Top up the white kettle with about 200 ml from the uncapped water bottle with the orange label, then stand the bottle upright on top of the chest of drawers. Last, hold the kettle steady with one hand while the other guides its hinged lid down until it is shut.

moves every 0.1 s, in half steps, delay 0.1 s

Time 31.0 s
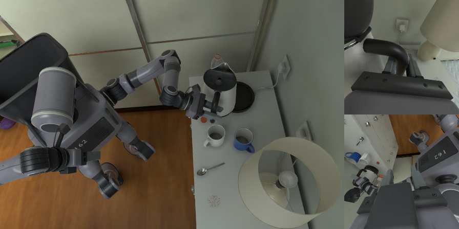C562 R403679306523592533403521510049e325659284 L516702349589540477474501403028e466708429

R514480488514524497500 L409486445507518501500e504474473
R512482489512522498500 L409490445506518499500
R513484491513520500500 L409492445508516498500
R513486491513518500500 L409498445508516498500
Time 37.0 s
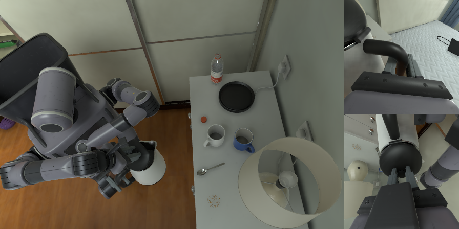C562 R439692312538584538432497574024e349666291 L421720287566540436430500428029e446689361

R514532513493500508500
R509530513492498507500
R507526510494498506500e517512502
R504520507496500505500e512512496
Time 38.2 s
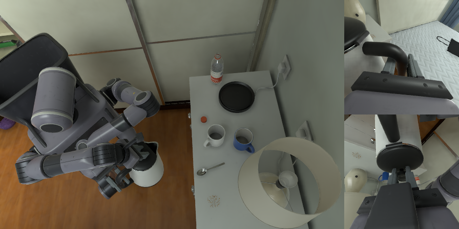C562 R442703315529590531432497574023e356671295 L421720287565539436430499428031e446689361

hold
hold
hold
hold
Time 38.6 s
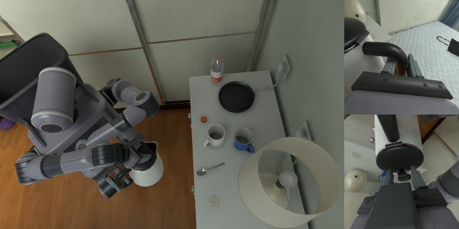C562 R442703315529590531432496574049e356671295 L421720287566539436430500428031e445689360

R495494491
R488482477
R477472453
R467466431
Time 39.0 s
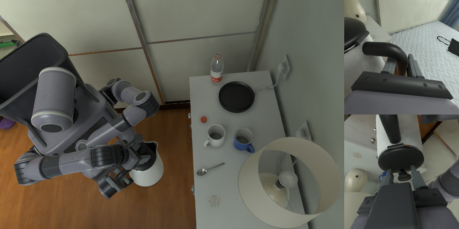C562 R441701312529590532432496574049e354670292 L421720287566539436430500428031e445689360

R462468414 L506494506504498495500
R461472407 L516490516504496495500e505484518
R466476416 L530486529506494494500e510470535
R472482436 L543480541508492493500e515466549
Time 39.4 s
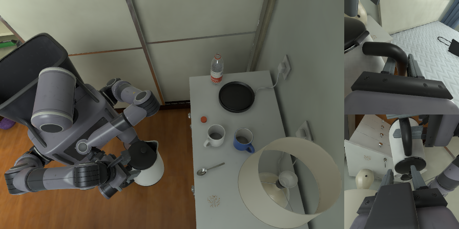C562 R434695297530590532432496574049e350670286 L422719288567539436431500428031e446688362

R483488459 L557474551508488493500e527476558
L572470561506486494500e536484571
L581464565506484494500e538488579
R499500503 L582462567508484493500e535492581
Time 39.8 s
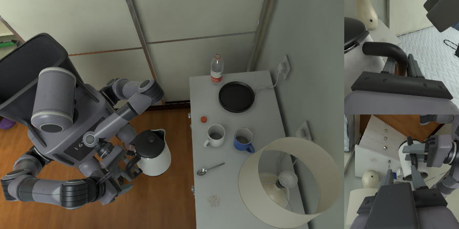C562 R430692287530590532433496574049e348671283 L434715298571539442436501423031e452684374

L581460565508482493500e529496580
L583460564506482494500e525500580
L585460561505482493500e521502577
L585460561505482493500e518506575
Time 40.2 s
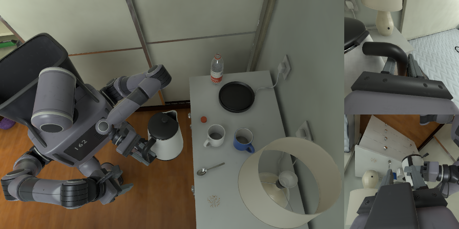C562 R430692287529590532433496574049e348671283 L452708311578539451446503416031e458684391

L587462560506480494500e515510569
L587464560509480495500e510510565
L588468557509480495500e507510560
L588470557506480494500e508516557
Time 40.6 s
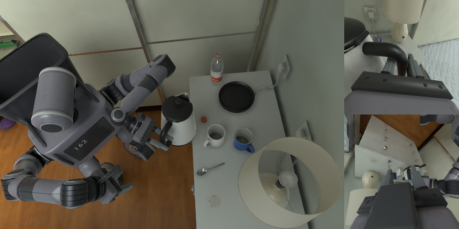C562 R430692288529590532433496574049e348671283 L470701324584539462458504410031e462687405

L591476558506480494500e507520551
L592482557509482495500e503518548
L592490557509482495500e503520544
L590494556506482494500e503522539
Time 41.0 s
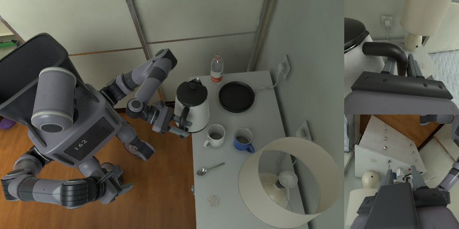C562 R430692288529590532433496574049e348671283 L490697336589538475470506405031e463692416

L590502556507482496500e505526534
L590508556507484496500e502526533
L590514556507484496500e502526529
L587520555507484496500e501524527
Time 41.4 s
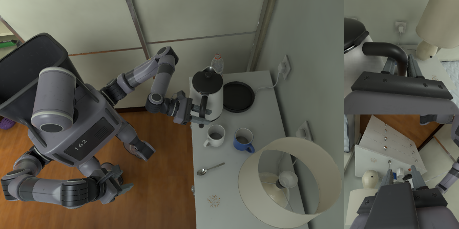C562 R430692288529590532433496574049e348671283 L509699347592536486483507402031e464698424

L584526554510486497500
L582530555508486498500
L582534555508486498500
L580536552508488498500
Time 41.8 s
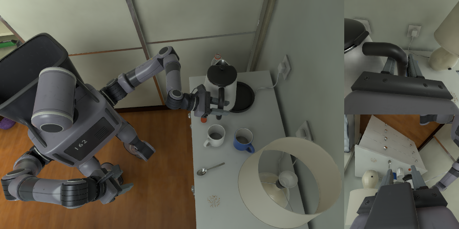C562 R430692288529590531433496574049e348671283 L528705359593535497493508401031e464704430

L574536549508490498500
L565534544508492498500
L551530536508492498500
L541524530508494498500e500500500
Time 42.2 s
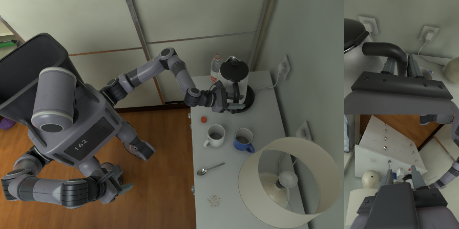C562 R430692288529590531433496574049e348671283 L544714370594535504501508400031e465709433

L531516520508496498500e501498497
L522508515
L512506509509498500500
L505500504507498501500
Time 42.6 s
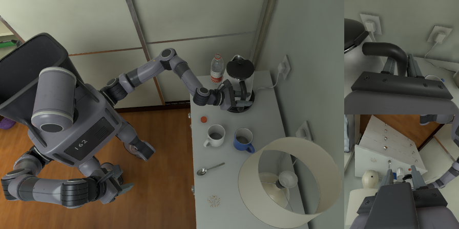C562 R430692288529590531433496574049e348670283 L552719375594534508505508400031e465710433

hold
hold
L496492500508500502500
hold
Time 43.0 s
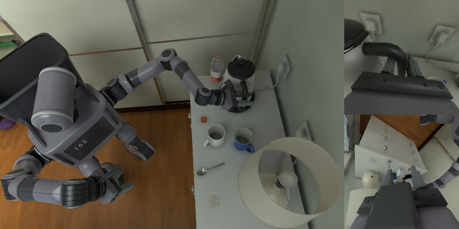C562 R430692288529590531433496574049e348670283 L553720376594534508506508401031e465711433

L497492499508500502500
L497494499508500502500
hold
hold
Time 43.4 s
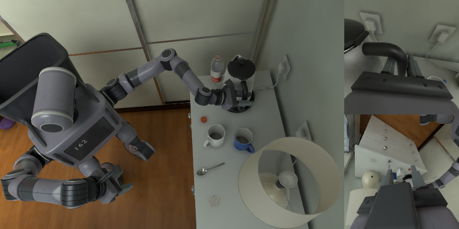C562 R430692288529590532433496574049e348670283 L553720376593536509506509401031e465710433

hold
hold
R496498500 L496492500508500502500
hold
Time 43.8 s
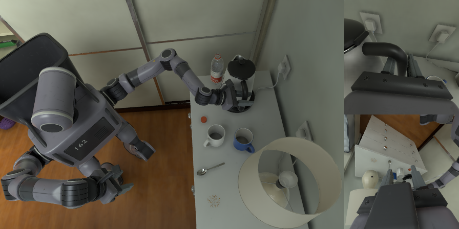C562 R430692288529590531433496574049e348670283 L553720376593536509506509401031e465710433

hold
hold
hold
L497504499508502498500
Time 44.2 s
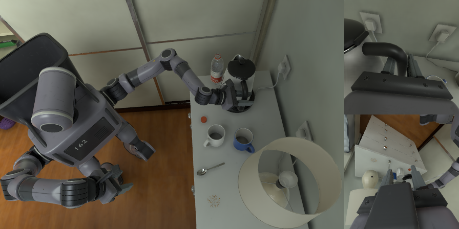C562 R430692288529590531433496574049e348670283 L553719376593536509506509401031e465710432

L499514498509504495500
L502522499508506493500
L500520500509506495500
L498516501510502497500
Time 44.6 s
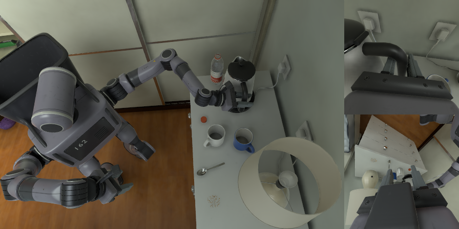C562 R430692288529590531433496574049e348670283 L553723375594534506503509400031e465712434

L498514501
L499510498
L497508499
L498506501
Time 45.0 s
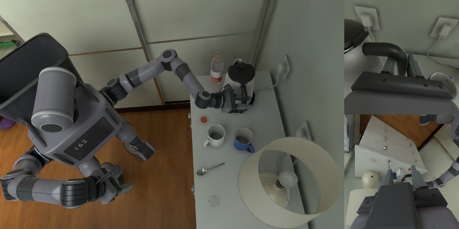C562 R430692288529590532433496574049e348670283 L554727375595532506503511401031e465713434

L498504501
L498502501
hold
hold
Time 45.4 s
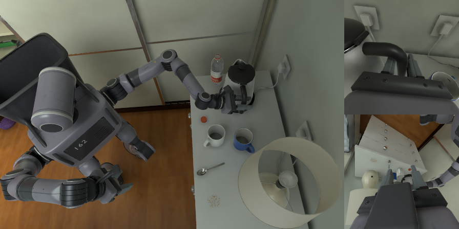C562 R430692288529590531433496574049e348670283 L554728376595532506503512401031e465714434

L498502501497500499529
hold
hold
hold
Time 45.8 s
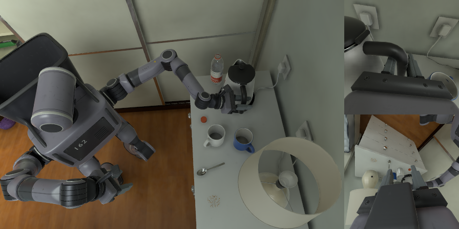C562 R430692288530590532433496574049e348670283 L553728375595531505502509400057e465714435

L500502500
hold
L491498500496500502500
L475490500493498504500
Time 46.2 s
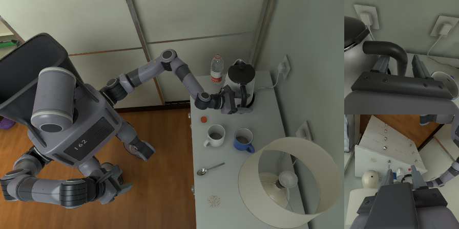C562 R430692288530590532433496574049e348670283 L553728375595531506503510401060e465714435

L451478497489496506500
L427470496487496505500
L418468496487496505500
L419466498488496507500
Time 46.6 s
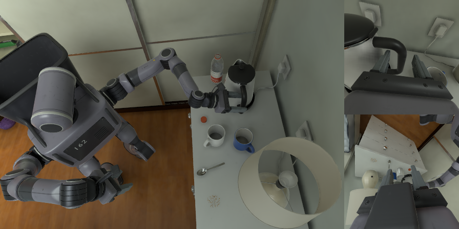C562 R430692288529590532433496574049e348670283 L544725375594535505504503400060e463714438

L430472497488496507500
L449480498488496507500
L470490498491496505500
hold
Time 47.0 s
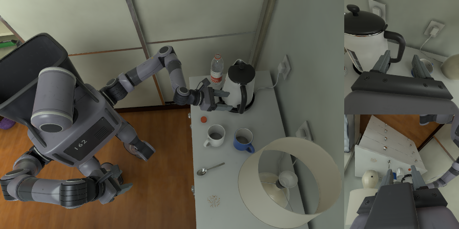C562 R430692288529590532433496574049e348670283 L530719375592539504507494400060e462714441

hold
L500500500
hold
hold
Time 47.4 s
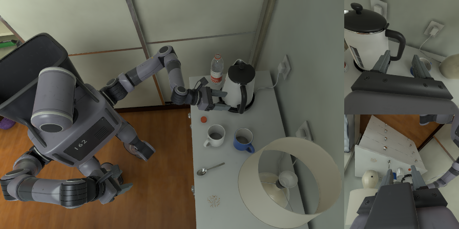C562 R430692288529590532433496574049e348670283 L528718374592540504508493401060e462713441

hold
hold
hold
hold
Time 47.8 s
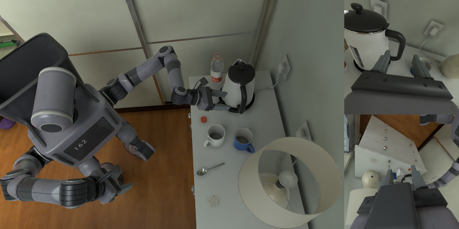C562 R430692288530590532433496574049e348670283 L528718374592540504508493401060e462713441

hold
hold
hold
hold
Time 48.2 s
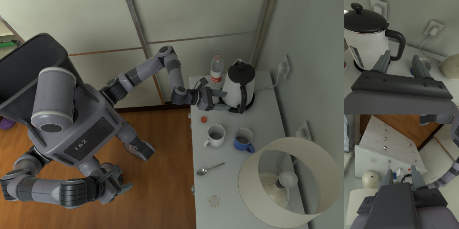C562 R430692288530590532433496574049e348670283 L528718374592540504508493401060e462713441

hold
hold
hold
